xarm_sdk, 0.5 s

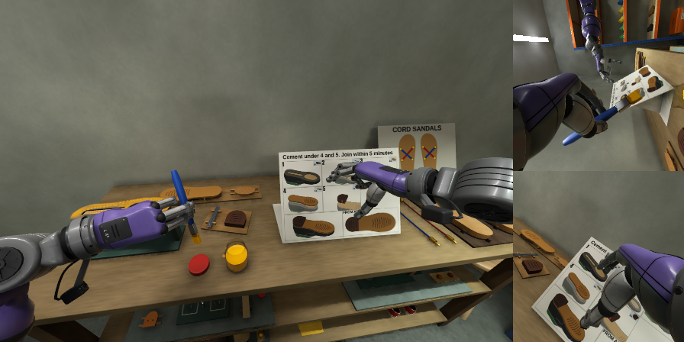R 489 -270 230, 37 22 -90, 87 26 42, 90, tips 15 -6 124, 24 100 126, 6 99 125, -10 40 66. L 474 112 239, 80 -50 -34, 34 84 -42, 10, tips 15 -34 124, 23 -58 125, 6 -58 125, -10 -44 55. Base. Camera 185 -10 505, 85 -10 -52, -12 -99 0
right.set_servo_cartesian([488.6, -270.1, 230.1, 154.9, -5.2, 109.2])
right.set_gripper_position(799)
right.move_thumb(14.8, -6.0, 124.2)
right.move_index(23.6, 99.5, 125.6)
right.move_middle(6.4, 99.1, 124.9)
right.move_ring(-10.2, 40.5, 66.0)
left.set_servo_cartesian([474.2, 112.2, 238.7, -129.2, 57.0, -156.5])
left.set_gripper_position(85)
left.move_thumb(15.0, -33.5, 123.9)
left.move_index(23.3, -58.3, 125.2)
left.move_middle(6.0, -57.9, 124.8)
left.move_ring(-10.2, -43.6, 55.2)
base.move(0.0, 0.0, 0.0)

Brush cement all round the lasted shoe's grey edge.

right.set_servo_cartesian([488.8, -270.4, 230.3, 154.9, -5.2, 109.2])
right.set_gripper_position(797)
right.move_thumb(15.0, -5.9, 124.2)
right.move_index(23.6, 100.0, 124.8)
right.move_middle(6.4, 98.9, 124.9)
right.move_ring(-10.1, 40.6, 65.4)
left.set_servo_cartesian([484.2, 14.6, 190.6, -164.4, 84.5, -216.5])
left.set_gripper_position(0)
left.move_thumb(17.0, -52.2, 117.1)
left.move_index(21.7, -48.8, 121.8)
left.move_middle(5.5, -49.1, 120.6)
left.move_ring(-10.1, -43.6, 55.3)
base.move(0.1, 0.1, 0.0)
